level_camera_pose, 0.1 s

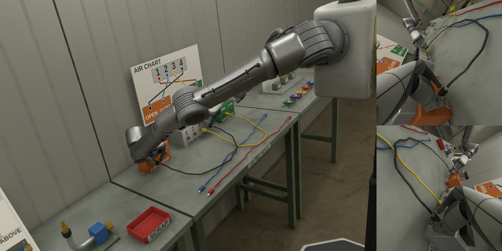R 11 658 1527, -35 90 24, -64 -4 -77, 13, tips 15 30 134, 16 72 136, 7 47 79, -11 44 71. L -254 660 1202, -23 93 27, -66 6 -75, 14, tips 15 -30 134, 16 -72 135, 7 -47 80, -11 -44 71. Base. Camera 720, -6 39 92, 99 16 0
R503665632465590524436496423013t500500500i500500500m500500500r500500500 L437665550477593527434506425014t500500500i500500500m500500500r500500500 B500500500

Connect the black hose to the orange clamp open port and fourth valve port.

R503665631t500499500r500500499 L437665549471591529435504424014
